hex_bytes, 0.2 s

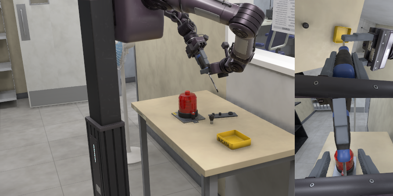R 256 424 1677, -47 34 82, 87 0 49, 55. L 242 400 1702, 33 74 -58, 37 -67 -64, 29. Base. Camera 1476, -2 31 95, 100 5 0

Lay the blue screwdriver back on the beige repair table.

8058037FC807806806DBF800800800800800800FFF800800800
